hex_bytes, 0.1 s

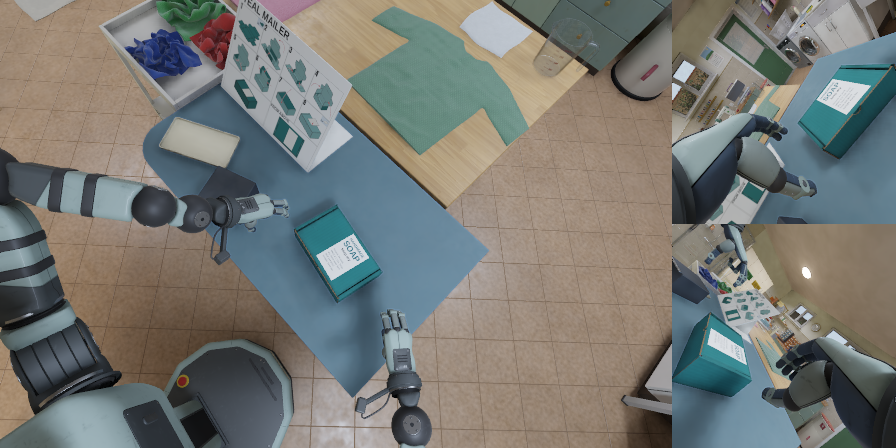R 152 785 48, -3 81 58, -3 -58 81, 30, tips 12 18 105, 18 61 105, 3 60 105, -10 61 102. L -110 769 277, 15 99 8, -88 17 -45, 70, tips 12 2 104, 20 -80 105, 5 -81 105, -8 -34 55. Base. Camera 1814, 5 94 33, 100 -6 0

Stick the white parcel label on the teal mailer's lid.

800800800800800800A0F800800800800800800800800800800800800800800800800800800209800800800800800800800800800800800800800800800
